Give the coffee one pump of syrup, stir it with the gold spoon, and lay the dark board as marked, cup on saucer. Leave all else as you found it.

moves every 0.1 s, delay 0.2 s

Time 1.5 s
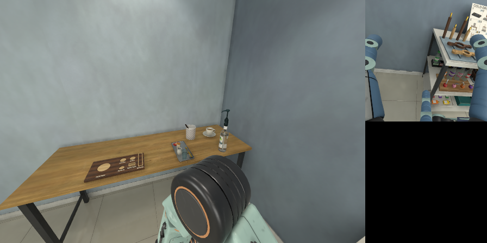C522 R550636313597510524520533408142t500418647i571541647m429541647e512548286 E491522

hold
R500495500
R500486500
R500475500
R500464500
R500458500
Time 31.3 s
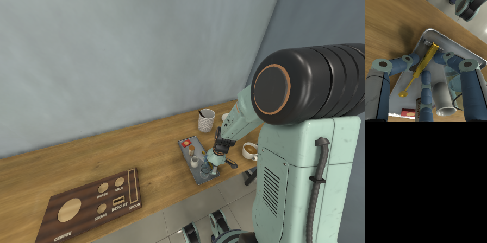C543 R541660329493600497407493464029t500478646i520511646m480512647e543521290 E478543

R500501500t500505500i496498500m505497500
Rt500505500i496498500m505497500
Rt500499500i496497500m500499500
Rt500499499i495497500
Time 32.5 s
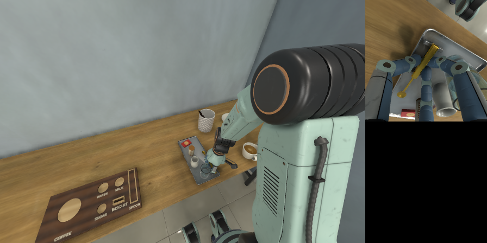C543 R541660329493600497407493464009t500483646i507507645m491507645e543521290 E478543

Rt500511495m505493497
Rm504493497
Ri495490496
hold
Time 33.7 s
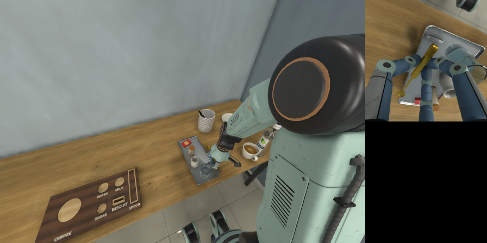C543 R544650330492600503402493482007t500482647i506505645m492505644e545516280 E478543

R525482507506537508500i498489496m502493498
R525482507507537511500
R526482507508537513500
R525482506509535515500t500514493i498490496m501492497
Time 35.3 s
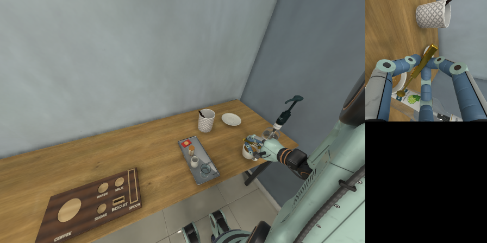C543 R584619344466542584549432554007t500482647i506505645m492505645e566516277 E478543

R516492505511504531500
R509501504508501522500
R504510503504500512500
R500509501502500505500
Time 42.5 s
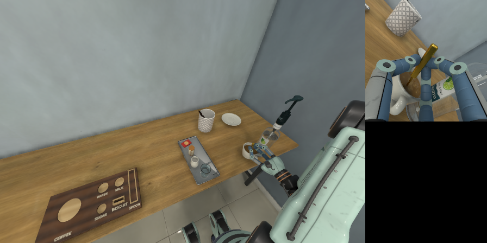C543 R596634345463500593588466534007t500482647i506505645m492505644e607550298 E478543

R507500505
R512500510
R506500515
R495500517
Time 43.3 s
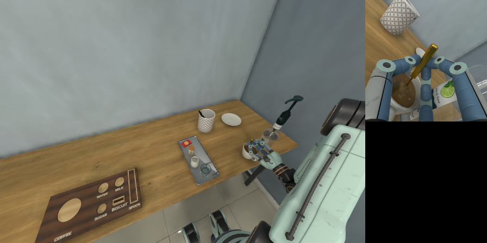C543 R596635352463500593588466535007t500482647i506505645m492504644e604550301 E478543

R496500482
R505500481
R513500487
R518500495
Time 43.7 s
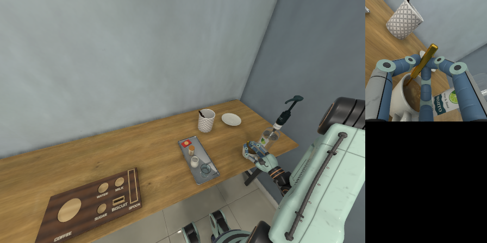C543 R591635347464500593588466534007t500482647i506505645m492504644e603550301 E478543

R518500506
R514500514
R504500518
R495500518
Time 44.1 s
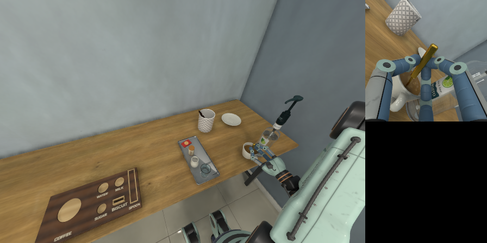C543 R597635345463500593588466534007t500482647i506505645m492504644e607550298 E478543

R487500513
R481500505
R481499495
R486499487
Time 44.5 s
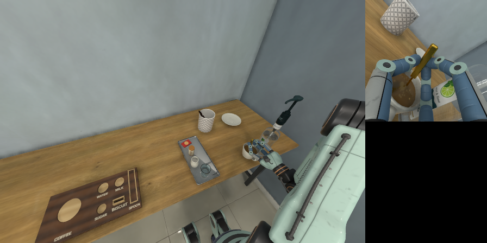C543 R596635352463500593588466535007t500482647i506505645m492504644e604550301 E478543

R496500482
R505501481
R514500486
R519500495
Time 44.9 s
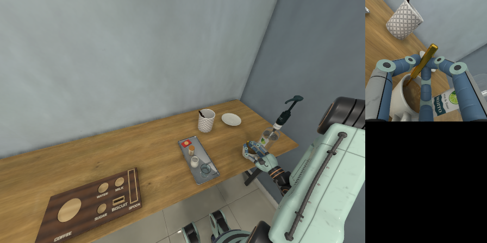C543 R591634347464500593588466534007t500482647i506505645m492504644e603550302 E478543

R518500506
R513500514
R504500518
R495500518
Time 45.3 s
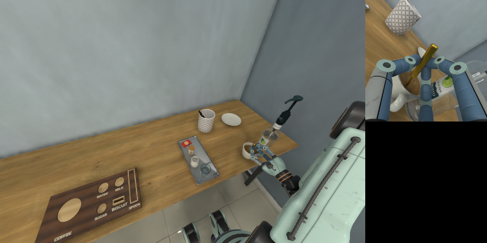C543 R597635345463500593588466534007t500482647i506505645m492504644e607550298 E478543

R487500513
R481500505
R482500494
R486500486
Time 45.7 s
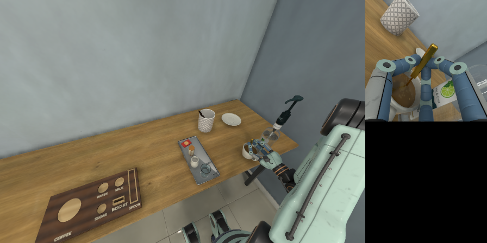C543 R596635352463500593588466535007t500482647i506505645m492504644e604550302 E478543

R496500482
R505500482
R514500487
R518500495
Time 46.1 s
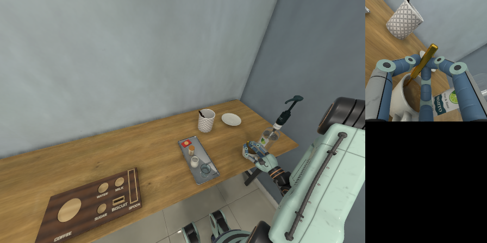C543 R591635347464500593588466534007t500482647i506505645m492504644e603550302 E478543

R517500505
R514500514
R504500519
R495500518
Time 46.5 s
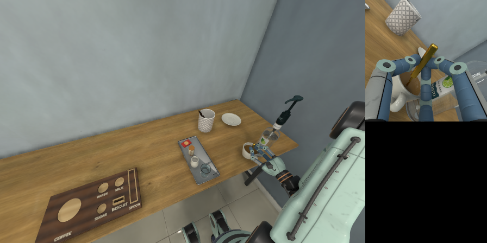C543 R597635345463500593588466534007t500482647i506505645m492504644e607550298 E478543

R487500513
R481500505
R482499495
R486499486
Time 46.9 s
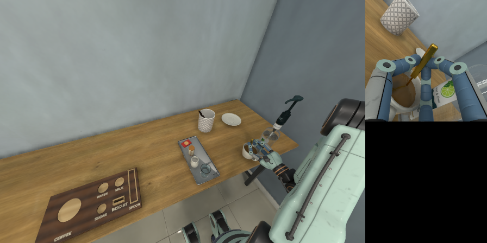C543 R596635352463500593588466535007t500482647i506505645m492504644e604550302 E478543

R496500481
R505500481
R514500487
R518500495
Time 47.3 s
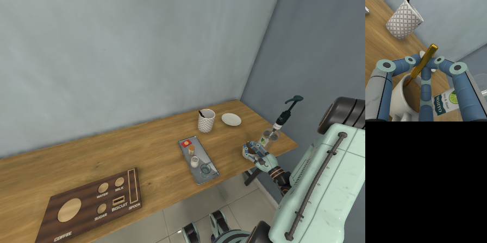C543 R591635347464500593588466534007t500482647i506505645m492504644e603550301 E478543

R518500505
R514500514
R504501519
R495500519
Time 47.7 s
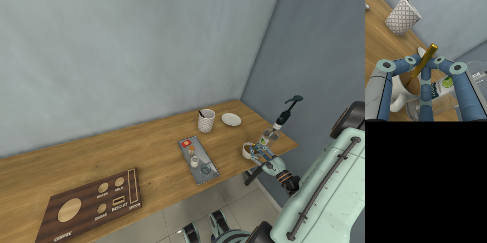C543 R597634345463500593588466534007t500482647i506505645m492504644e607550298 E478543

R487500513
R481500504
R482500494
R486500486
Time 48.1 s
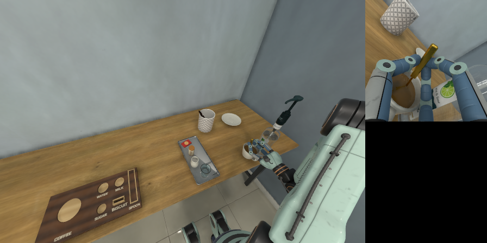C543 R596635352463500593588466535007t500482647i506505645m492504644e604550302 E478543

R495500482
R504500484
R510499496
R512500509
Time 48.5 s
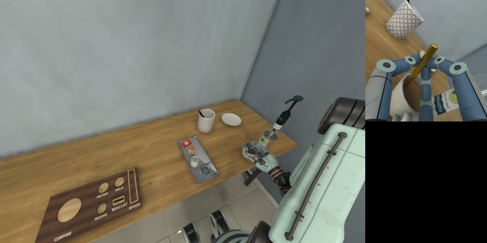C543 R591635347464500593588466534007t500482647i506505645m492504644e603550302 E478543

R508500509
hold
hold
R500500500
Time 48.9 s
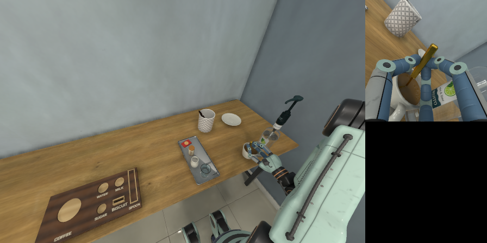C543 R595635348463500593588466535007t500482647i506505645m492504644e605550300 E478543

hold
hold
hold
hold
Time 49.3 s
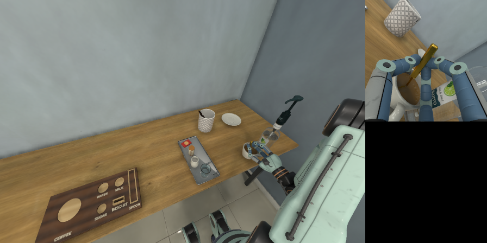C543 R595634348463500593588466534007t500482647i506505645m492504644e605550300 E478543

hold
hold
hold
hold
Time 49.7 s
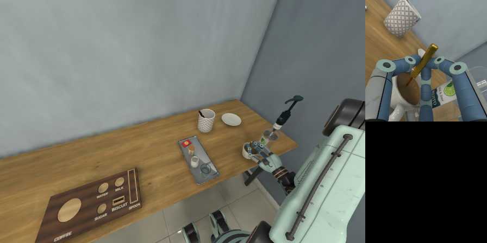C543 R595634348463500593588466534007t500482647i506505645m492504644e605550300 E478543

hold
hold
hold
hold
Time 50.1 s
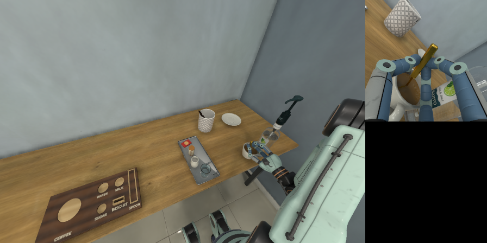C543 R595634348463500593588466534007t500482647i506505645m492504644e605550300 E478543

hold
hold
hold
hold
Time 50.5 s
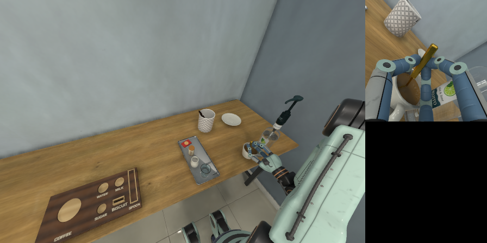C543 R595634348463500593588466534007t500482647i506505645m492504644e605550300 E478543

hold
hold
hold
hold
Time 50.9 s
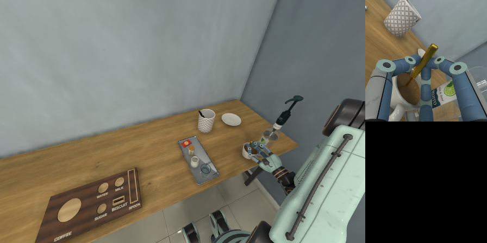C543 R595634348463500593588466534007t500482647i506505645m492504644e605550300 E478543

hold
hold
hold
hold
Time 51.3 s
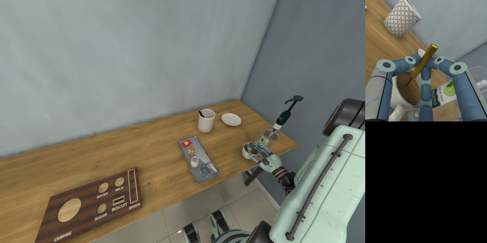C543 R595634348463500593588466534007t500482647i506505645m492504644e605550300 E478543

hold
hold
hold
hold
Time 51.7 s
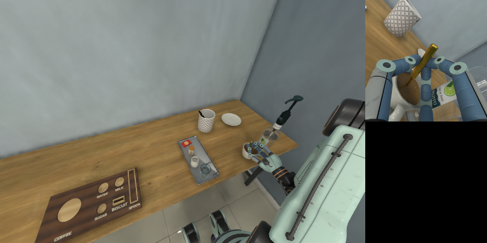C543 R595634348463500593588466534007t500482647i506505645m492504644e605550300 E478543

hold
hold
hold
hold
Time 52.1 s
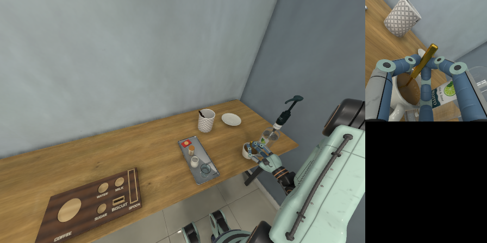C543 R595634348463500593588466534007t500482647i506505645m492504644e605550300 E478543

hold
hold
hold
hold
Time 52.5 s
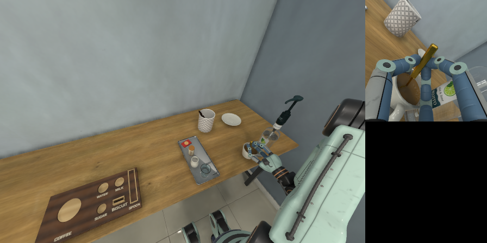C543 R595634348463500593588466534007t500482647i506505645m492504644e605550300 E478543

hold
hold
hold
hold
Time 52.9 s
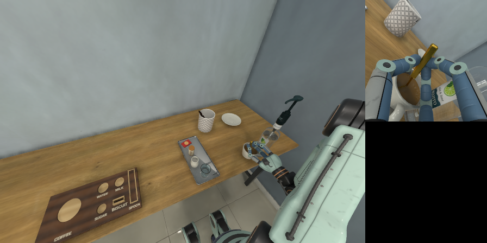C543 R595634348463500593588466534007t500482647i506505645m492504644e605550300 E478543

hold
hold
hold
hold
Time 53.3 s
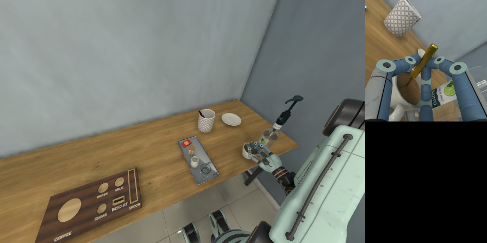C543 R595634348463500593588466534007t500482647i506505645m492504644e605550300 E478543

hold
hold
hold
hold
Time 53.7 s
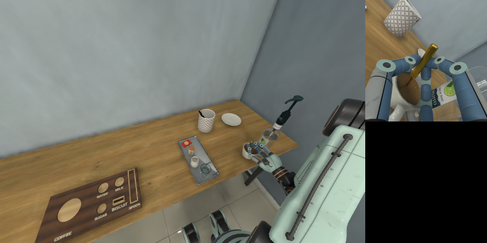C543 R595634348463500593588466534007t500482647i506505645m492504644e605550300 E478543

hold
hold
hold
hold
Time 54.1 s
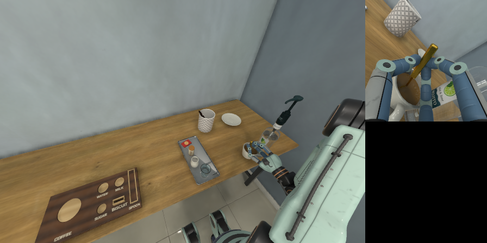C543 R595634348463500593588466534007t500482647i506505645m492504644e605550300 E478543

hold
R500498500
R500489500
R500478500
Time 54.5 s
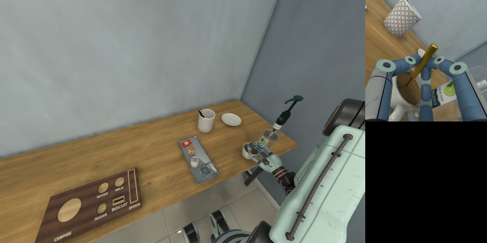C543 R595634348463500593588466534007t500482647i506505645m492504644e605550300 E478543

R500470500
R499466500499500499500
R492466500494499494500
R484470500488499487500
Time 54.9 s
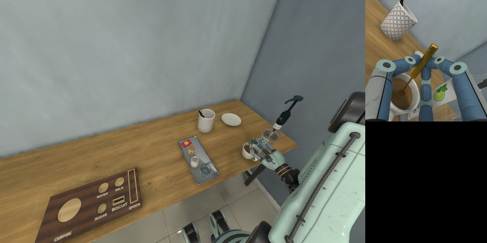C543 R595626348463500593588466534007t500482647i506505645m492504644e600542297 E478543

R473484500481497479500
R465498500475495474500
R462504500472493471500
R461505500472491471500
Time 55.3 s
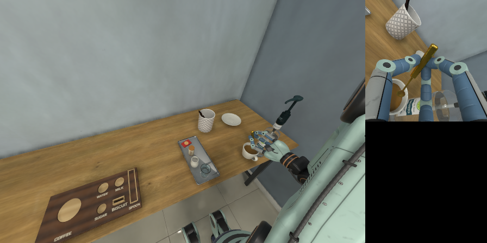C543 R588616348463523590579457543007t500482647i506505645m492504644e577522284 E478543

R455507497474487470500
R449509494477482470500
R444510491482478472500
R441511490487475476500
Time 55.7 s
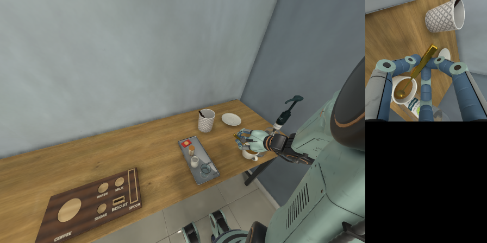C543 R570620347472569567551452571007t500482647i506505645m492504644e547511264 E478543

R436513487491472479500
R436515484494470482500
R435515482496469484500
R434515480498469486500
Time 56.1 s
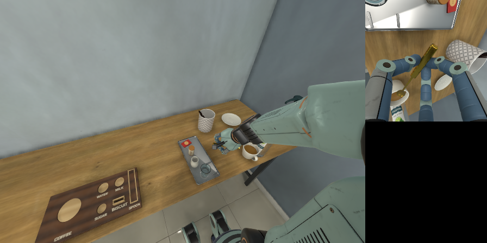C543 R544626342484589542502458591007t500482647i506505645m492504644e544510253 E478543

R435516478500469487500
R435517477501468488500
R434517476501468489500
R437517476501469489500
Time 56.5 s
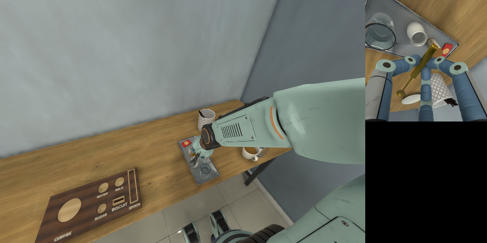C543 R517632333489593534453465581007t500482647i506505645m492504644e546510257 E478543

R438518475501468488500
R439518475500468488500
R440518475498469488500
R440518474497468488500
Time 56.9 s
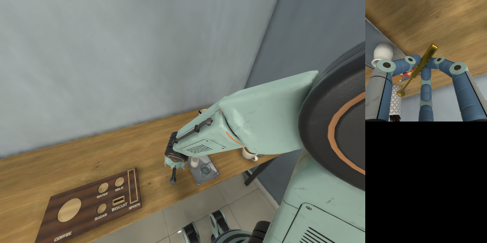C543 R488638324490594532416475547007t500482647i506505645m492504644e538513268 E478543

R442517471494468489500
R444516469491469488500
R447516468488470489500
R453516469487472491500
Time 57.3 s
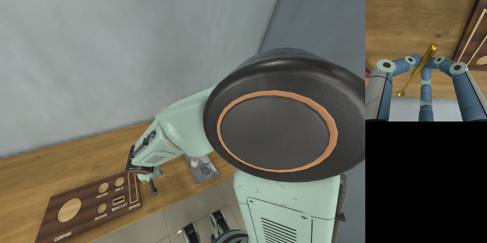C543 R462645312493597524400492503007t500482647i506505645m492504644e520520275 E478543

R467517476489479494500
R484518487494489497500
R495513496497496499500
hold
